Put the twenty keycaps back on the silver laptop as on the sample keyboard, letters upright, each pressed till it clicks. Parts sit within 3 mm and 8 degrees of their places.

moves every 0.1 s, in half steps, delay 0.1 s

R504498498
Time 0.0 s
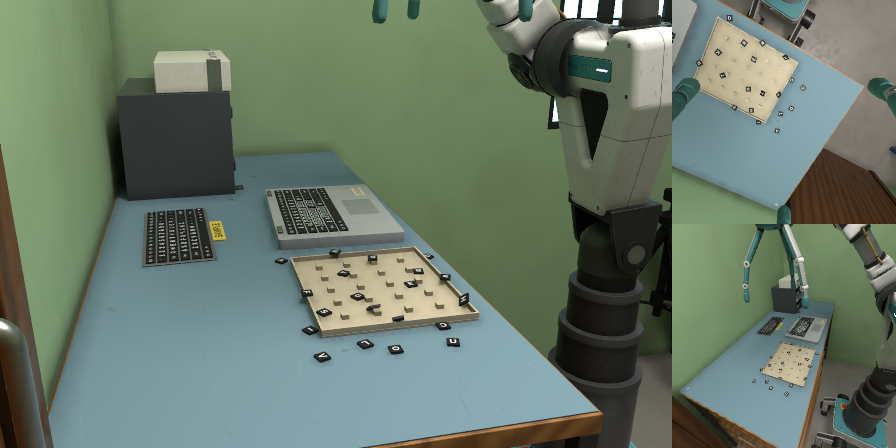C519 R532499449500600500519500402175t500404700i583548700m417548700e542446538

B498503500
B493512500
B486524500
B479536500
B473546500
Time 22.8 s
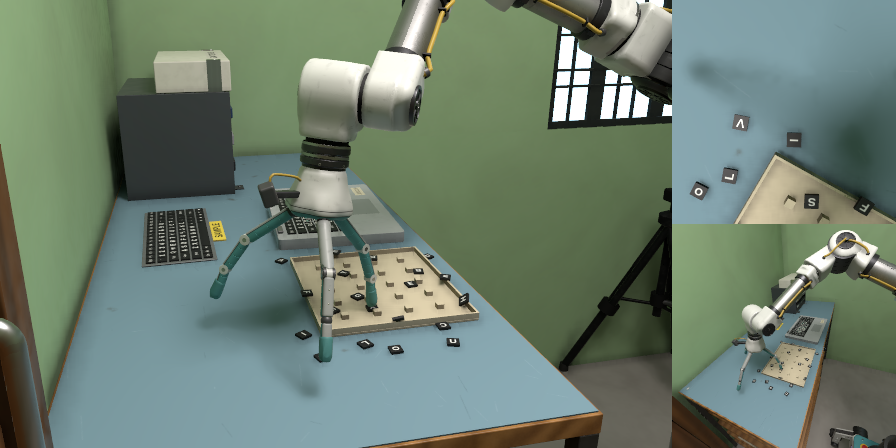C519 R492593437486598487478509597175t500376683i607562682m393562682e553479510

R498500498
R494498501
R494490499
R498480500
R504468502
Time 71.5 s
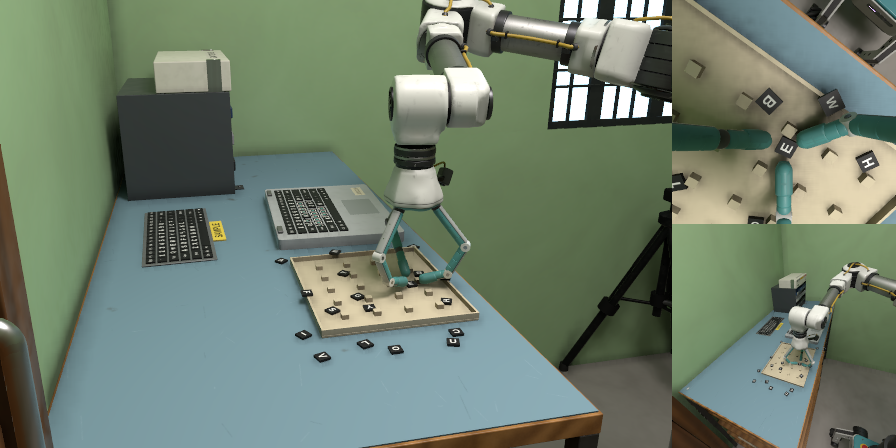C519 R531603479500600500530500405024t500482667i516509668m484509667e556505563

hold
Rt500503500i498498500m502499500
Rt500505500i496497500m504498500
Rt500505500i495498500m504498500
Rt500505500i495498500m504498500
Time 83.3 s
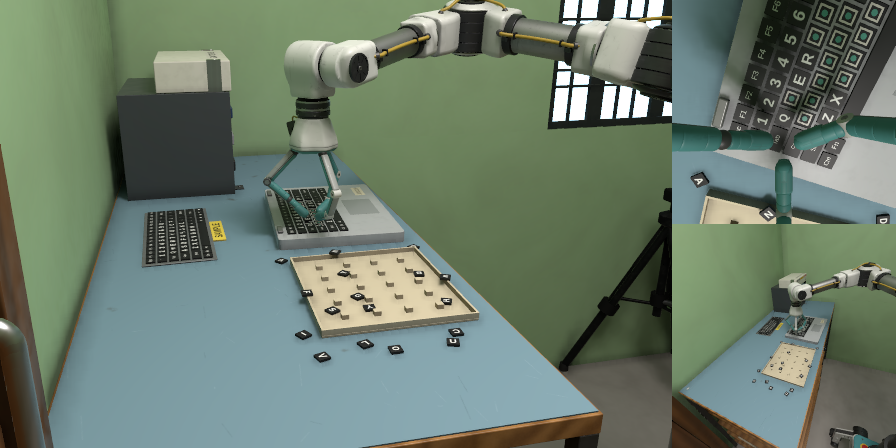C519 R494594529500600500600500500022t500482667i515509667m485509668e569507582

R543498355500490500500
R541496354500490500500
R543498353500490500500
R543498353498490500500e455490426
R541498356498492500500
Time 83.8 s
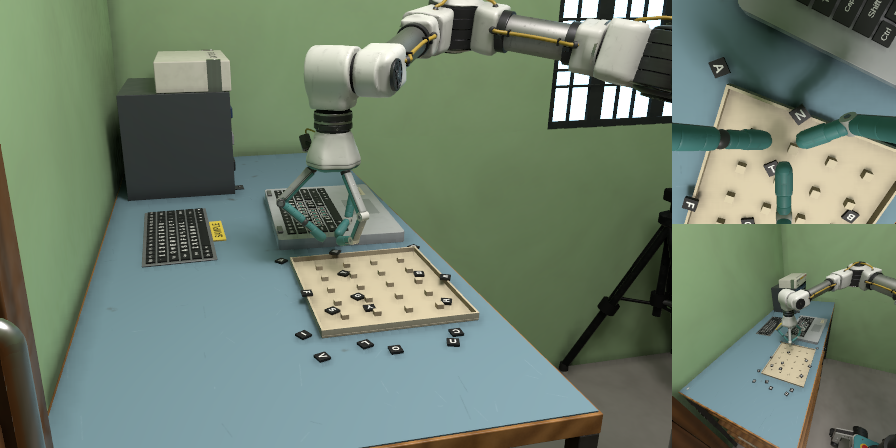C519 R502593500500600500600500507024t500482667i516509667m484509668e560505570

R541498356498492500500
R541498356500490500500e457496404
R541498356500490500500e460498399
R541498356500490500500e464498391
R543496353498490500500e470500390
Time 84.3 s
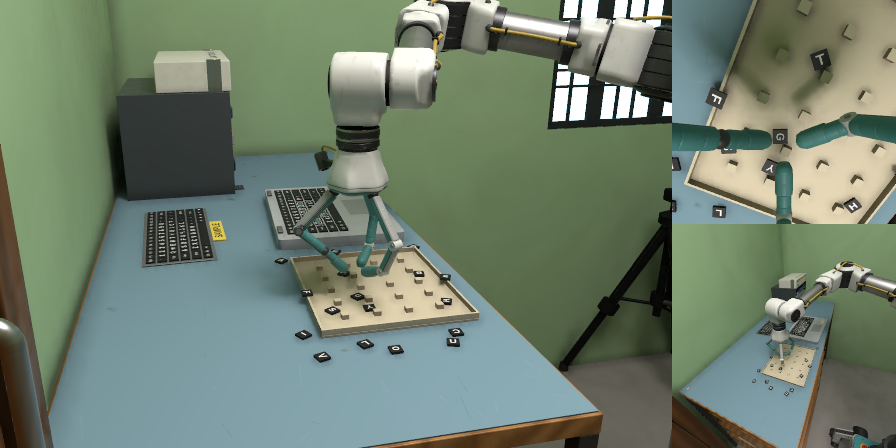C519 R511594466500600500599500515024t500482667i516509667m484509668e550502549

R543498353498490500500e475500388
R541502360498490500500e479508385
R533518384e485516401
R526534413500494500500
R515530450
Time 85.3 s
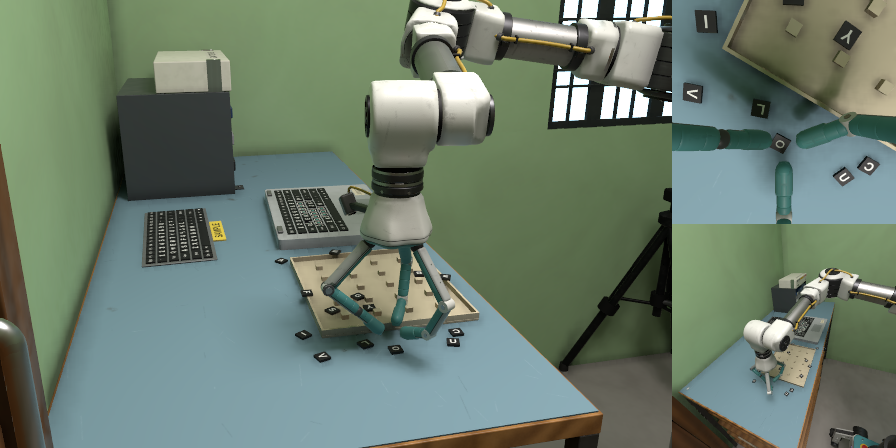C519 R520599433500600500597500523024t500482667i516509667m484509668e544505519

hold
hold
R500498500
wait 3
R505514491
R509526485
R509532485
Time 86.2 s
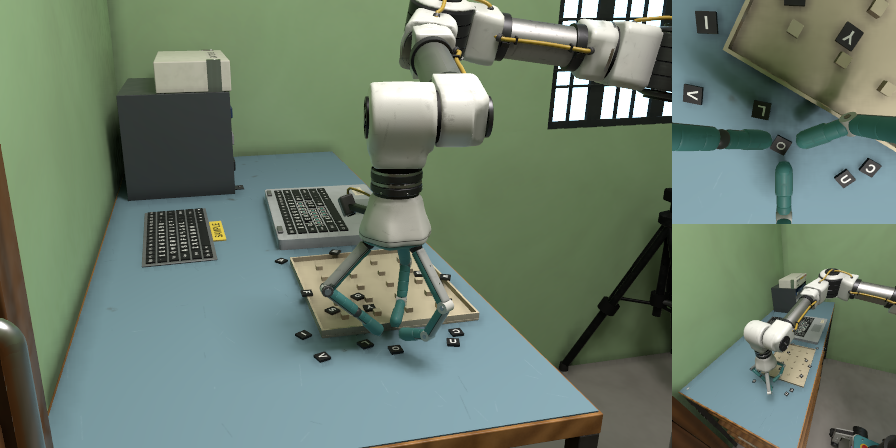C519 R520600433500600500597500523024t500482667i516509667m484509668e544505519

R505526489
hold
hold
hold
Rt500502500i498499500m503499500
Rt500505500i496498500m504497500
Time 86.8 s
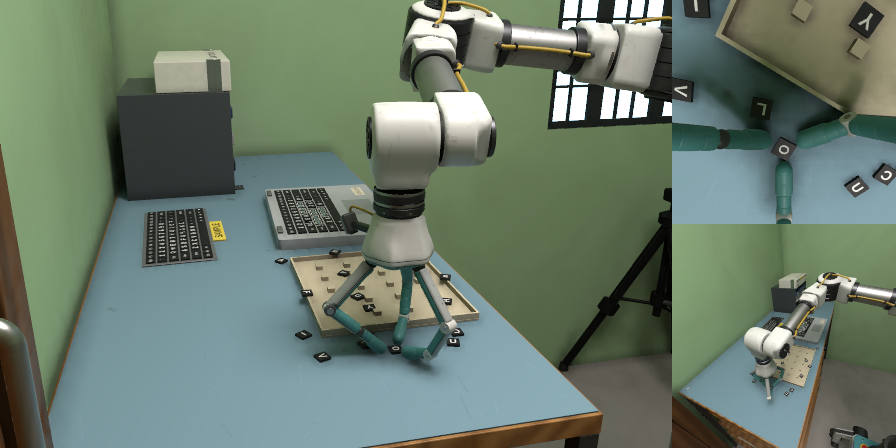C519 R521604431500600500597500523024t500482667i516509667m484509668e544509517

Ri496498500m504497500
Rt500505500i496498500m504497500
Rt500505500i500500499m501500500
Rt500505500i500500499
Rt500501499i497498498m503499498
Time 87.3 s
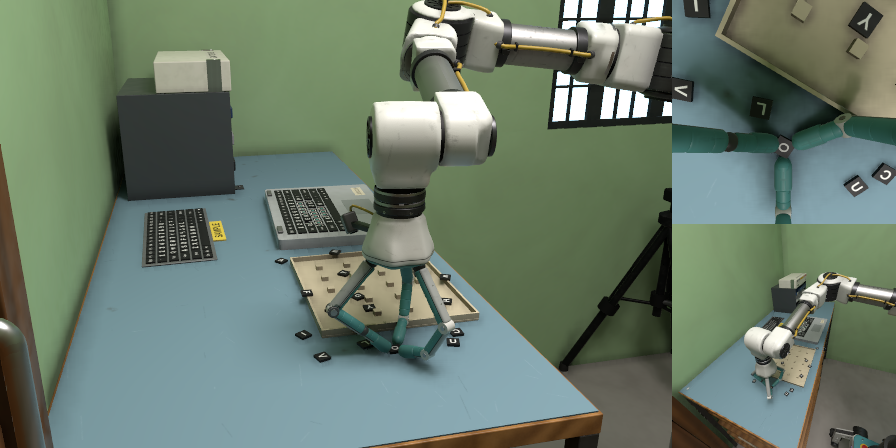C519 R521604431500600500597500523014t500489667i513507668m487507668e544508517

Rt500502498i494496497m506496496
hold
hold
hold
R502492500
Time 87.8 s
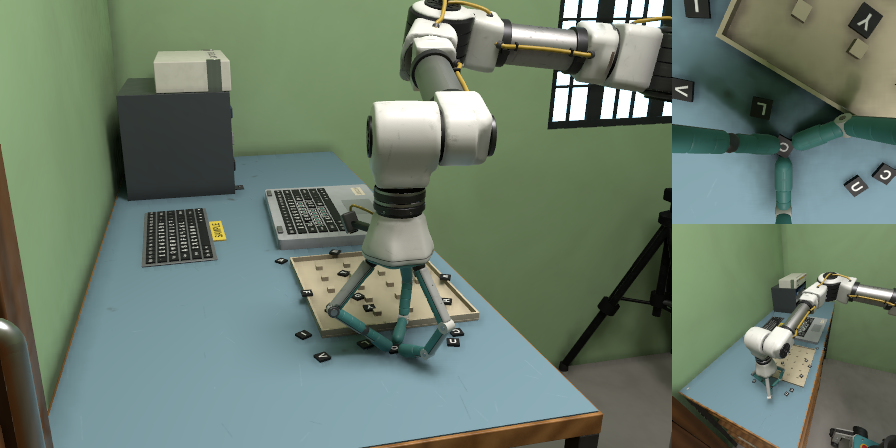C519 R521604431500600500597500523013t500490666i513507667m488507668e544508517

R502484500
R502472498
R502466498
R504472498
hold
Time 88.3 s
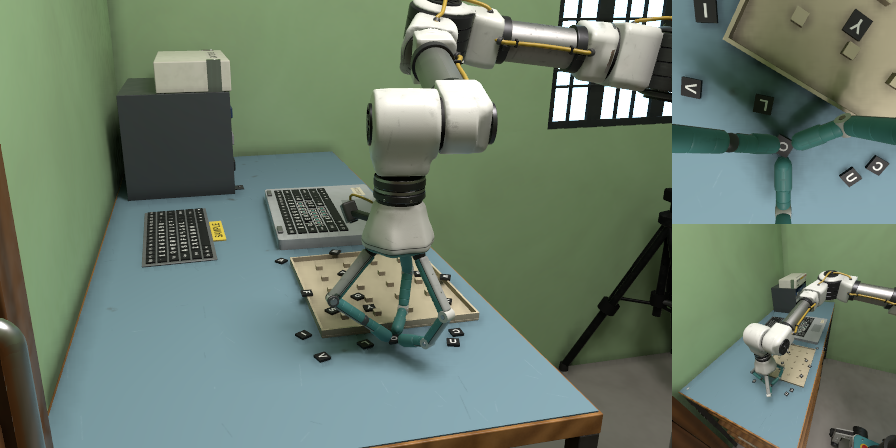C519 R520600431500600500597500523013t500489667i513507667m488506667e544507518

hold
hold
R493478529500520500500e505480530
R486460562500540500500
R474460605500566500500
R472478629500582500500e516484611
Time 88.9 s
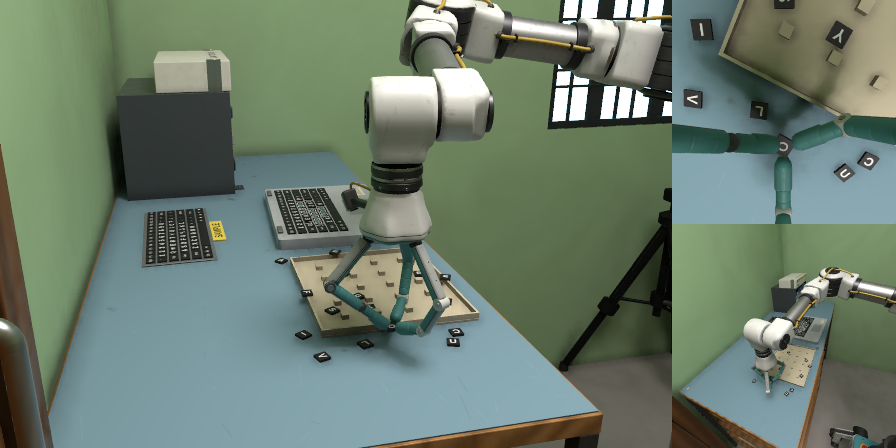C519 R519596435500600500599500513013t500489667i513507667m488506667e545503522

R465494644500592500500t500503498m505498498e523488620
R464498648500594500500e529490616
R466496648502596500500e535494613
R466498648502596500500e538498607
R465498646502596500500e539506599
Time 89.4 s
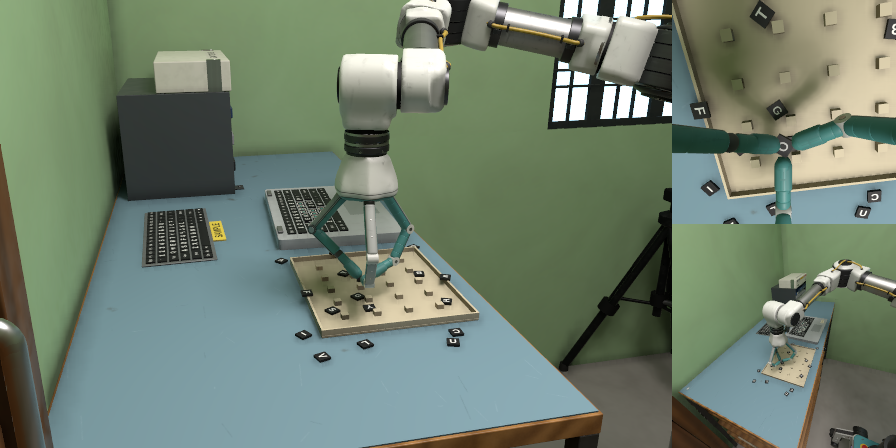C519 R512594465500600499587500450013t500489667i513507667m488506668e550500547

R463498646502596500500e543506594
R464498648502594500500e544506586
R466498648502594500500e548506584
R463498646500594500500e547508576
R463498646500596500500
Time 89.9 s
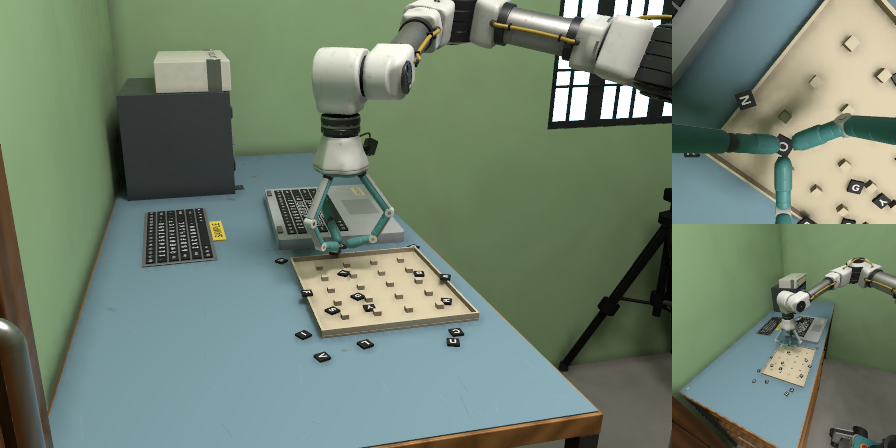C519 R504594494500600500539500408013t500489667i513507667m488506668e560500568

R464496648502596500500
R466496648502596500500
R466496648502596500500e537514547
R465498646500594500500e534510541
R463496646502594500500e527508530
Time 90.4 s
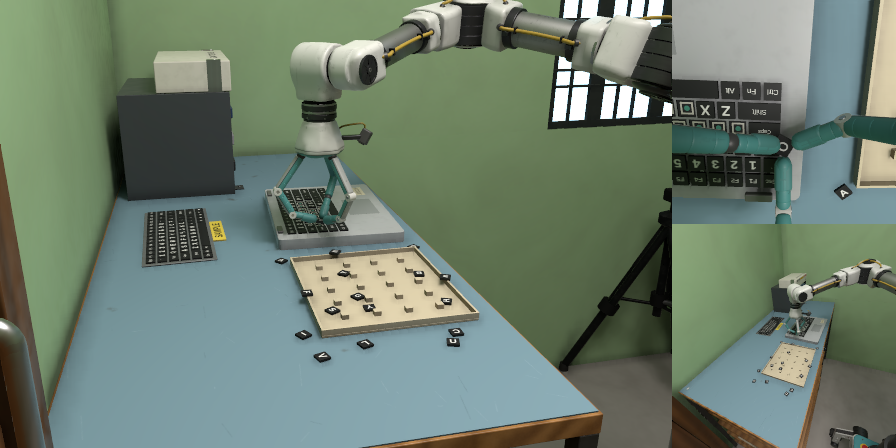C519 R495594530500600500462500407013t500489667i513507667m488506668e570503582

R466498648502594500500e520510524
R464496648502596500500e516512517
R467498644502592502500e509512511
R471506619502578502500e500512502
R480514586502556502500
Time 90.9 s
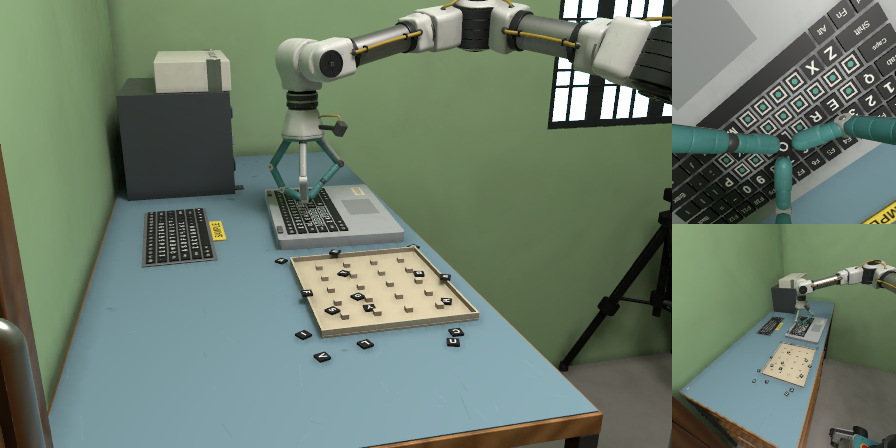C519 R487594562501600499411500455013t500489667i513507667m488506668e575505587

R490514547502532500500
R498506520502514500500
hold
R502496498
hold
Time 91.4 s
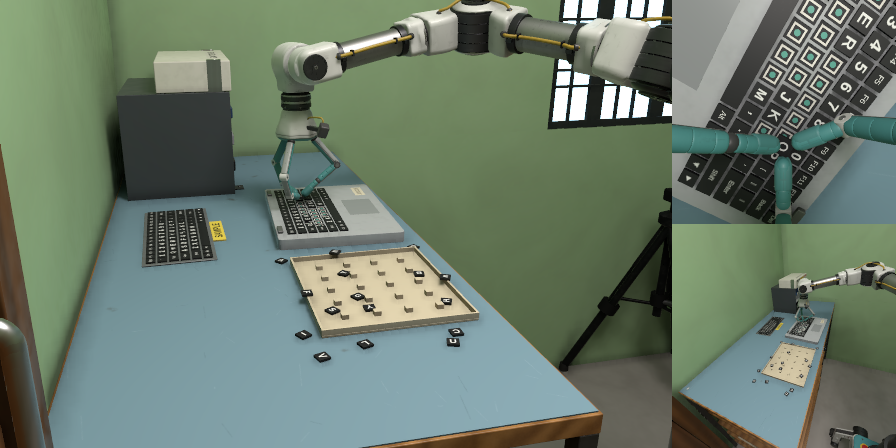C519 R484597574501600500402501480013t500489667i513507667m488506668e574506587

hold
R504502496
R505508493500500502500i495496497m504497498
R505512493
R504510496i496497498m503498499
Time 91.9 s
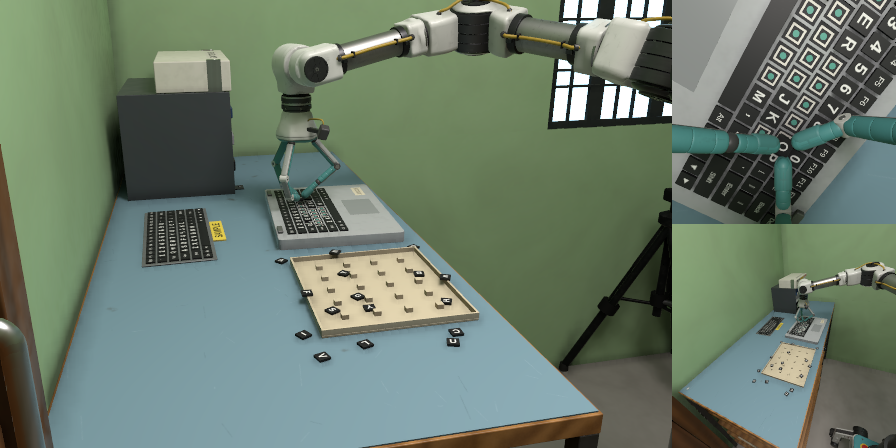C519 R484598573500600500402500480013t500489667i513507667m488506668e574507587

Rt500501500i499499500m501500500
Rt500499500i500501500m500501500
Ri501501500m499501500
Rt500498500i502502500m498501500
Rt500495500i503502500m497502500
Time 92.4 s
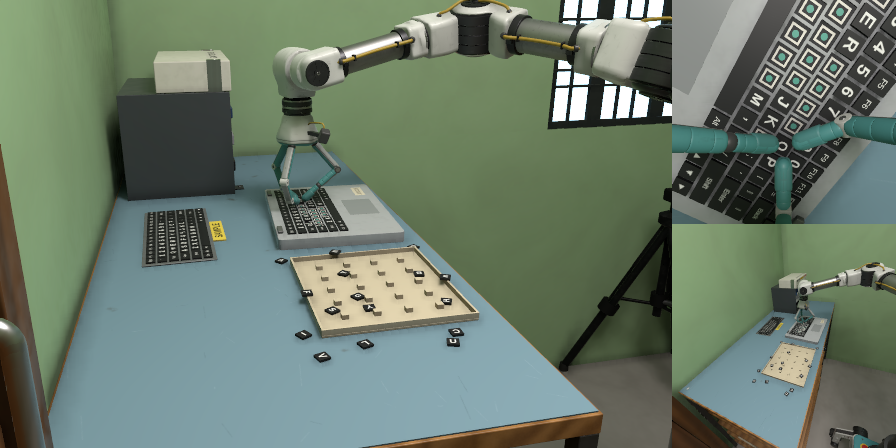C519 R484599573500600500402500480015t500488667i513507667m487507668e574507587

Ri501501500m498501500
hold
Rt500499501
R506490499
R506484499
R506484499
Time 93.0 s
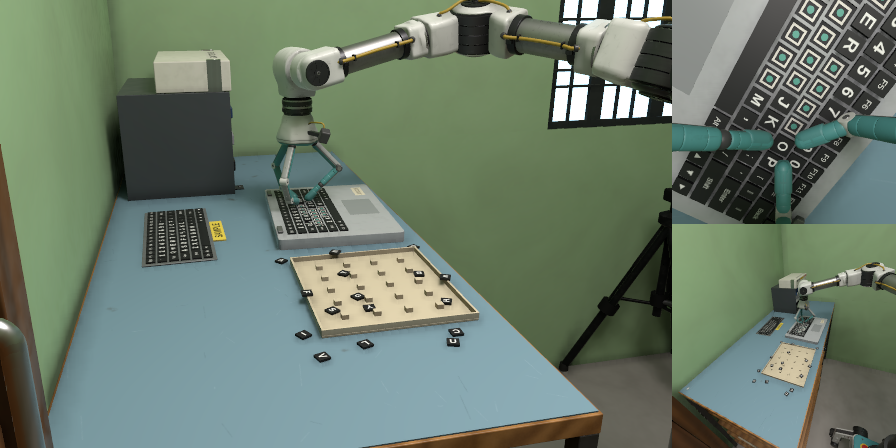C519 R484599573500600500402500480022t500483668i515509667m485508668e574507587

hold
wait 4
R504494498
hold
hold
hold
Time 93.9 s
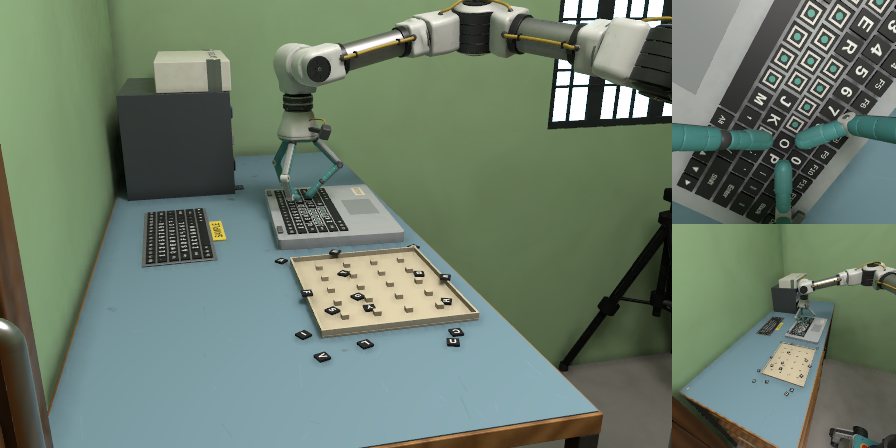C519 R484597573500600500402500480022t500483668i515509667m485508668e575507588

hold
R504500500498498500500t500505500i496498500m505498500
R504500502
R504502502t500505500i496498500m505498500
R504502500t500505500i496498500m505497500
R504506498t500505500i496497500m505497500
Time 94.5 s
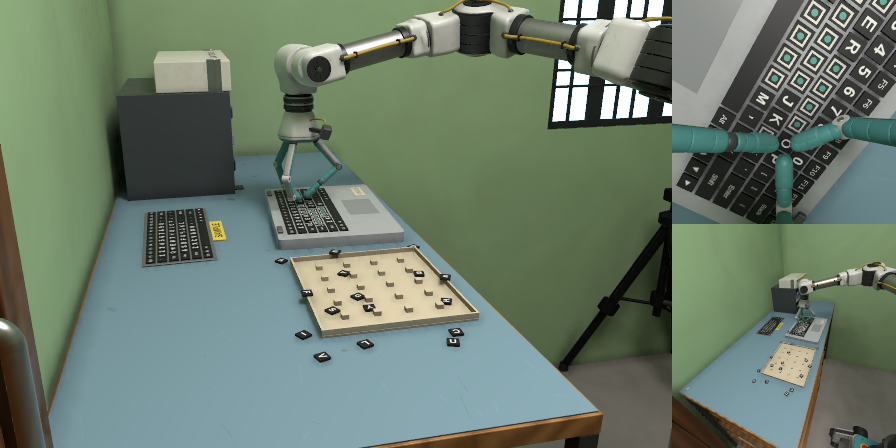C519 R485598574500600499402500479010t500489668i511506667m491506668e575507588

R504508498t500505500i496497500m505497500
R504512500t500505500i496498500m505497500
R504514500t500504500i496498500
R504520500t500501500i499500500m502499499
R504524500t500503498i496498497m505497497
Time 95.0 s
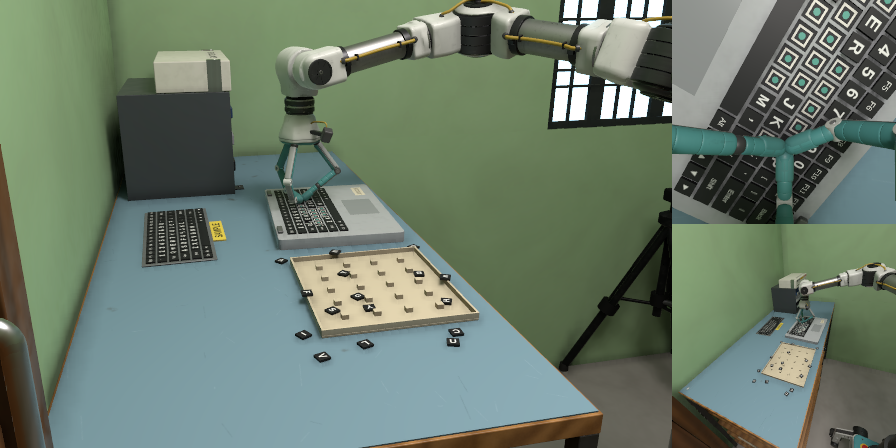C519 R485599573499600499402499479000t500495667i506504668m495503668e575508588

R506524501t500504498i495497497m506496497
hold
R504520500m506496498
hold
R504520500
R504516500
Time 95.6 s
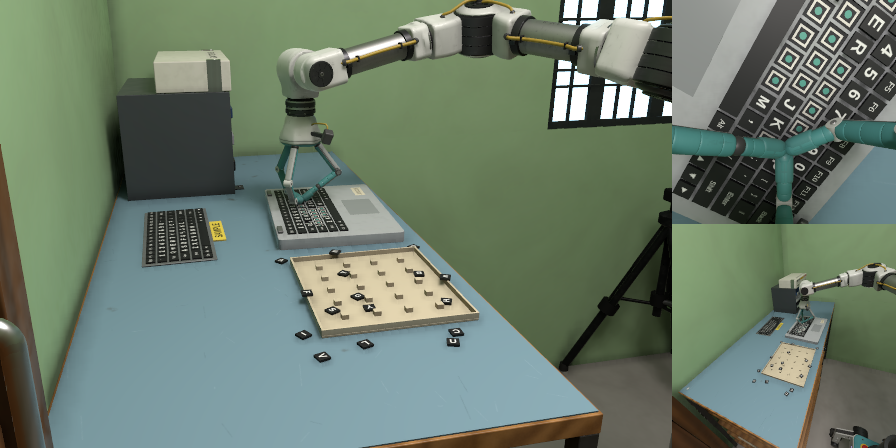C519 R485599574499600499402499479000t500496665i506504666m495503666e575508588

R504498500
R506476495e498490498
R513464471500502498500t500499500i498499499m502499499e502482500
R520456436t500492500i505503499m494503499e502478498
R532466395t500488501i509505500m489506500e497482494
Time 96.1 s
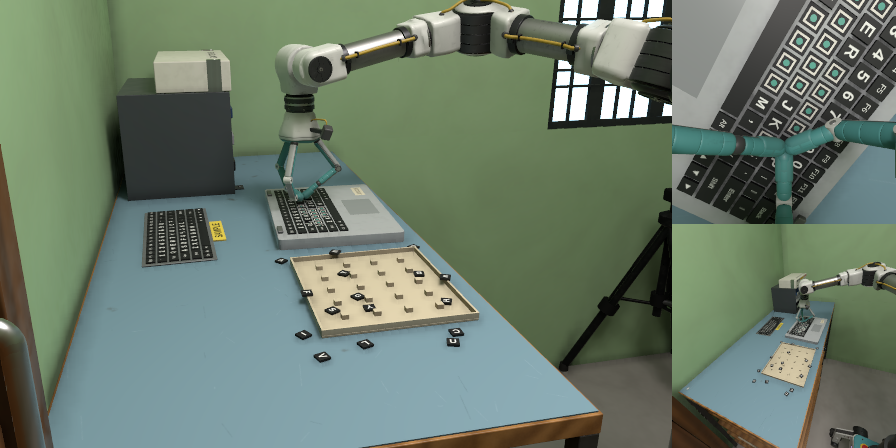C519 R485596571500600499402500479000t500494667i506504667m495503667e576507589

R538482368502502500500t500489501i509505501m490506501e489484487
R540494352e480488480
R542496349500504500500e475486474
R542496347
R542496347498504498500
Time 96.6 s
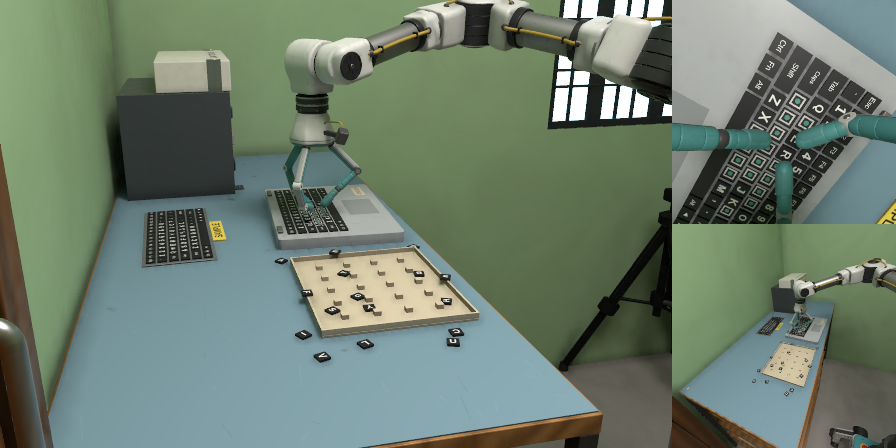C519 R493594543500600500402500481024t500481667i516509667m484509668e574503586

R540498348e459486452
R540498350500504498500e455486444
R542498349e456482440
R542498349500504500500e453484432
R540498350e453486426
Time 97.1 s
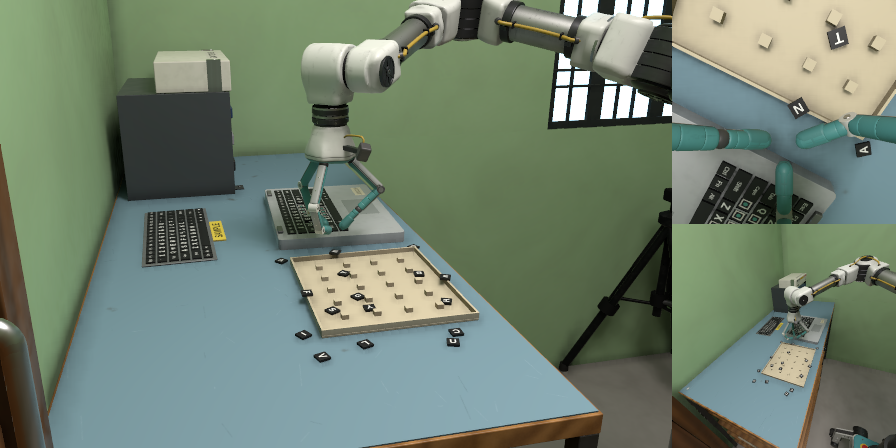C519 R502593511500600500401500484024t500481667i516509667m484509668e565499575

R540498350e452488418
R540498350498502500500e454488412
R542498347498504500500e455486402
R542498349
R541500354500504500500
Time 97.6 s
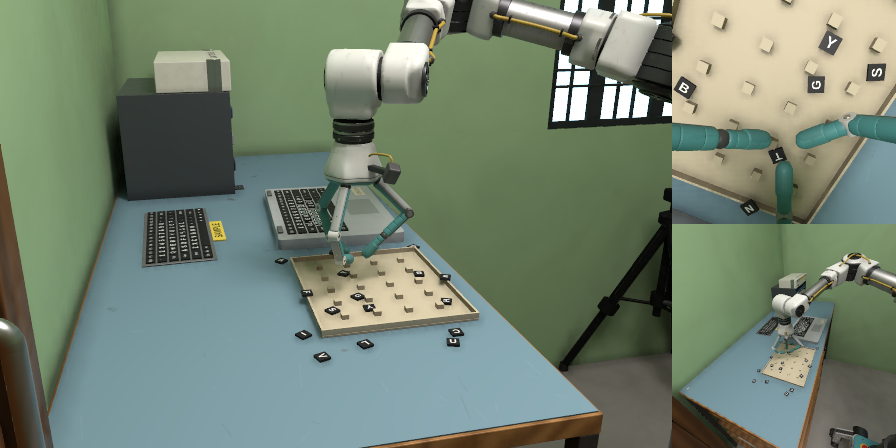C519 R510594478500600500401500486024t500481667i516509667m484509668e555495556

R533514378
R526526409
R515524448
hold
hold
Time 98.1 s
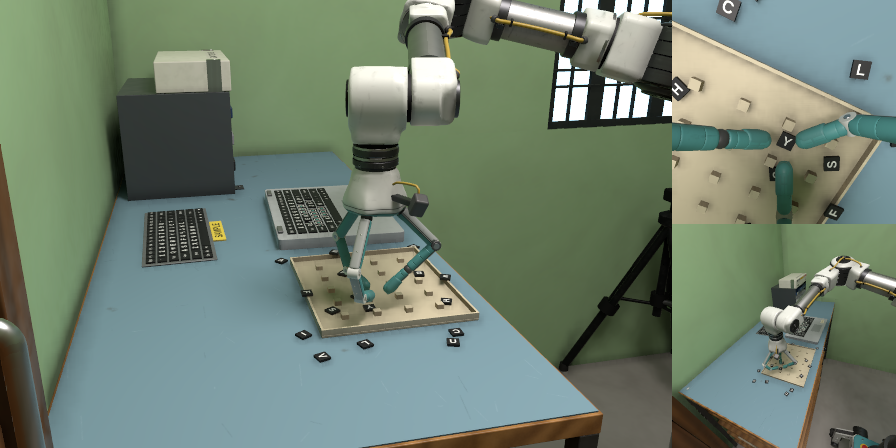C519 R516597457500600501401501487024t500481667i516509667m484509668e548496538

hold
hold
hold
R502500500
hold
hold
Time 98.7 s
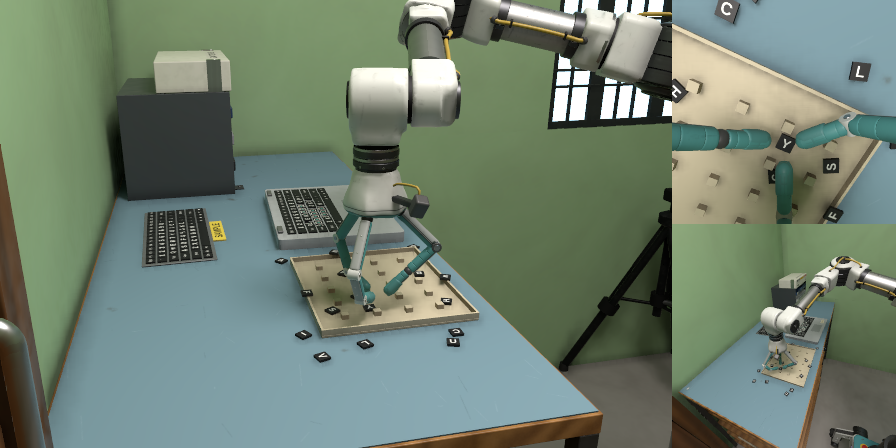C519 R516598457500600500401500487024t500481667i516509667m484509668e548497538

hold
R496514504500492500500e498508500
R493528509498486502500e496516502
R493534507
R496524502
R500512500500498500500
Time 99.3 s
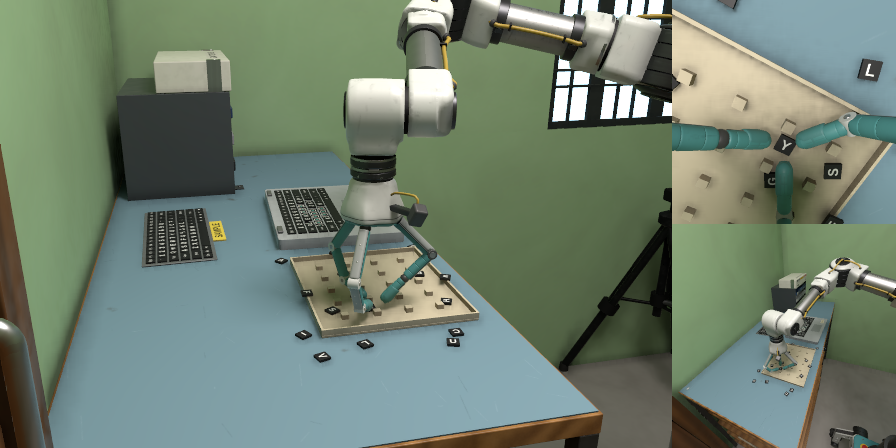C519 R514602458500600500402500482024t500481667i516509667m484509668e548498538

hold
hold
Rt500503500i498499500m502498500
Rt500505500i496498500m504497500
Rt500505500i496498500m504497500
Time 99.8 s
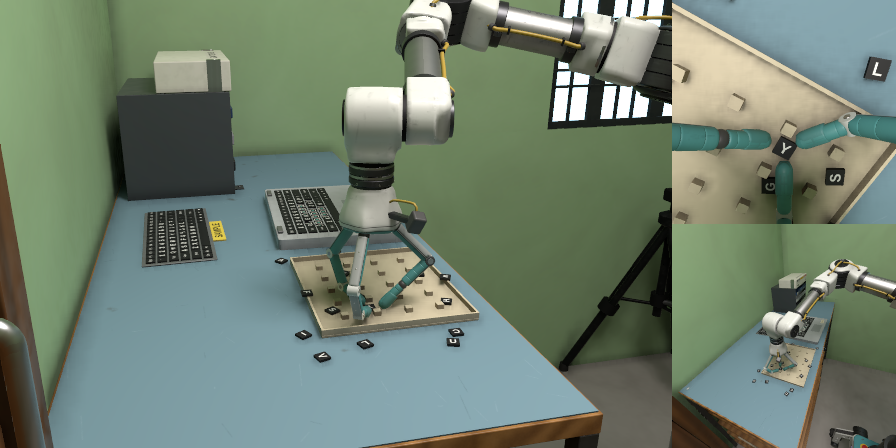C519 R514604458500600500402500481023t500482667i515509667m485509668e548499538

Rt500505500i496498500m505498500
Rt500505500i500501500m500501500
Rt500500499i499500499m502500499
Rt500501498i496497497m505498497
Rt500502498i494496497m507496496
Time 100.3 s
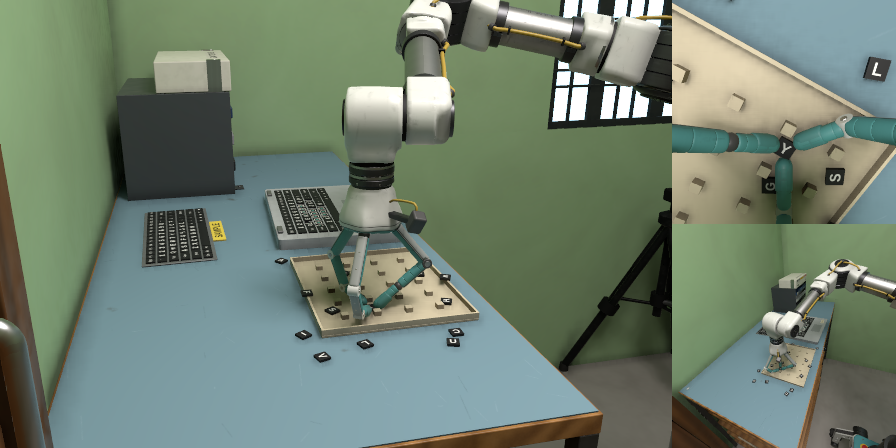C519 R514604458500600500402500481015t500489667i513508668m487507668e548499538

Rm506497497
hold
hold
R502486500
R500474504500502500500
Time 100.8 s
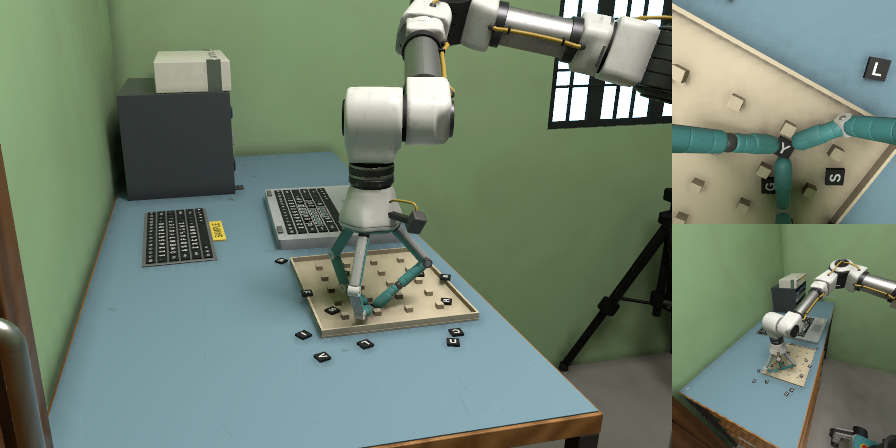C519 R514604458500600500402500481014t500489666i513507667m488506668e548499538

R495460529500512500500
R487456559500528500500t500502499m504499499
R477456599500544500500t500503499i496498498m503499499e529480578
R469464623500556500500i498499500m502499500e536480589
R464476636500560500500t500499502i500500502m500500502
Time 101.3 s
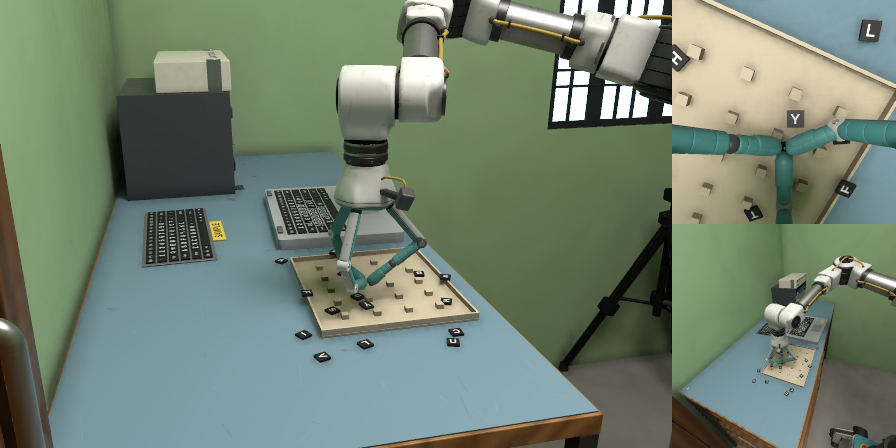C519 R512597466500600499400500494004t500491665i507504665m493504665e551496546

R475488599502544500500t500502503i498499503m502499503
R489496551502524500500i497499502m503498502
Rt500505500i496498500m504498500
Rt500502499i498499499m502499498
Rt500503498i496498498m504497497
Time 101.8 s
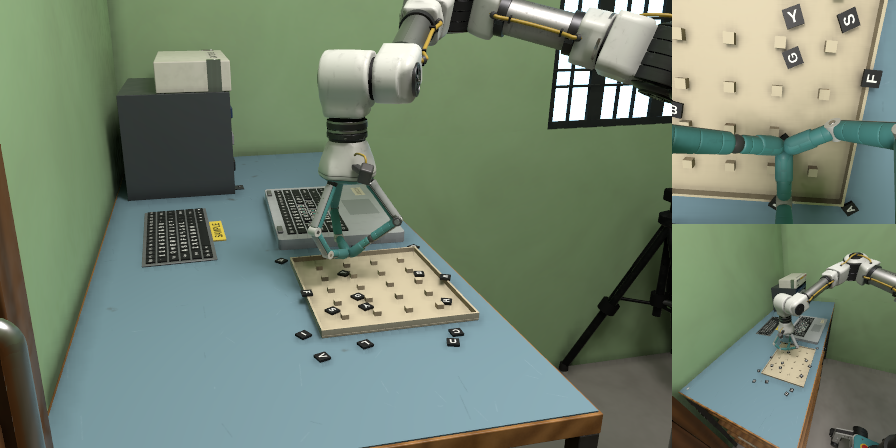C519 R507594485500600499403500523000t500494668i506503668m495503669e556495559

Rt500503498
R504490496t500502498i497498498m503498497
R505466489t500495499i504502499m496502499
R508442479t500484500i514508500m486508500
R511428469t500480500i519511500m482511500
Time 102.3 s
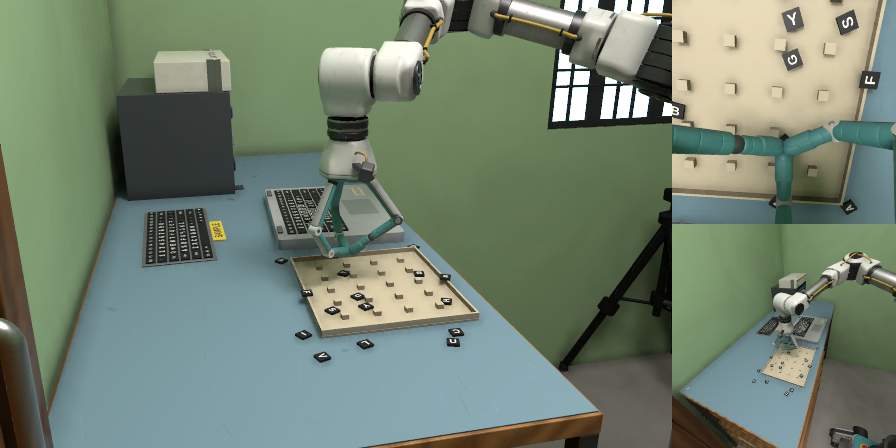C519 R507592485500600500403500523001t500493667i506503667m494503667e556494558

R513428463t500485500m486508500
R512432457t500493500m493504500e500468474
R512438459i502501500e500470474
R511444465e500474478
R510456477e501482486
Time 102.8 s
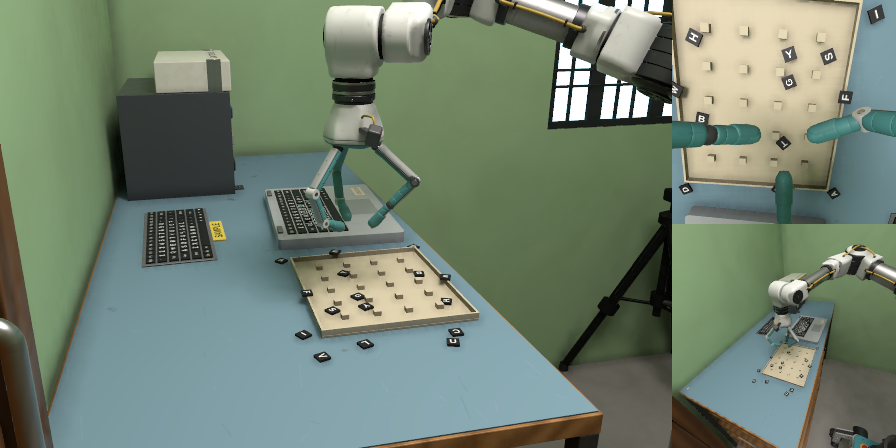C519 R509578477500600500403500522044t500472667i525514667m476514668e557487554

R507474487
hold
hold
hold
R507520487500484500500t500504500i497498500m504498500
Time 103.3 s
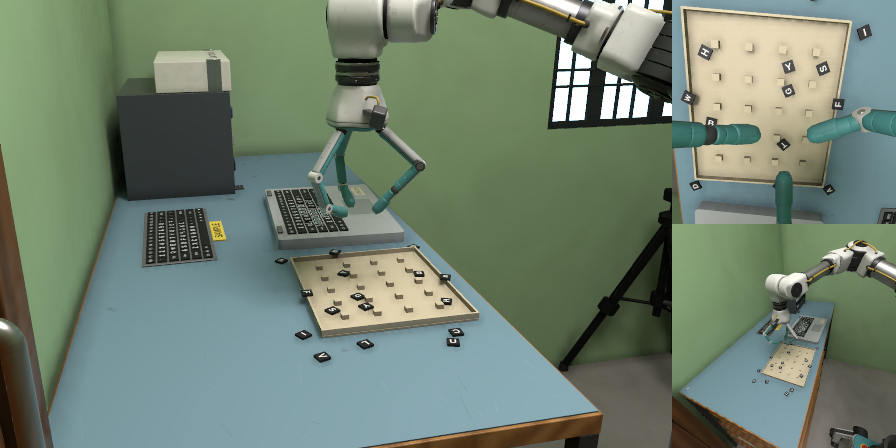C519 R510573474500600500403500522044t500472667i525514667m476514668e557484552

R510546473500468500500t500509500i492496500
R516566454500448500500t500505500i496498500m504497500
R517570444500434500500t500505500i496498500m504497500
R520570438500426500500i497498500m504497500e472542456
R521570440500426500500t500502499i498499499m502499499e474540456
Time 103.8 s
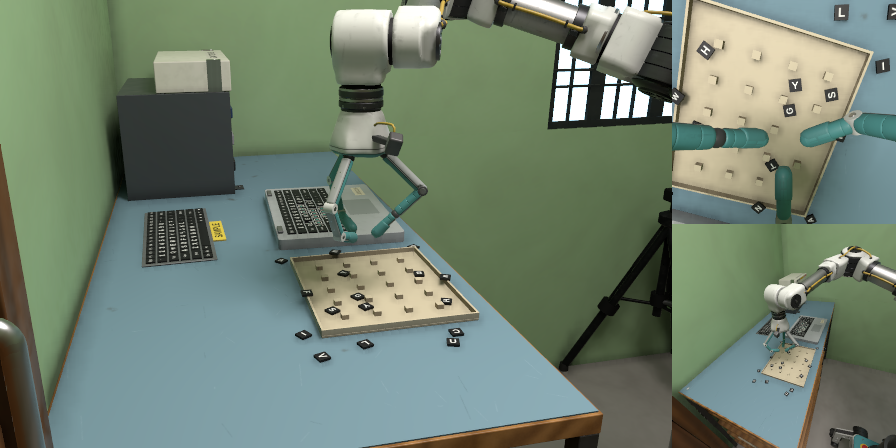C519 R512582468500600500400500497030t500479667i519511667m481511668e553490548

R517572448500438500500t500504498i495497498m505498498
R513566463498454502500t500501500i499499500m502500500
R510546477498474502500t500502500i497498500m503498499
Rt500498501i502501501m499501501
Ri502501501
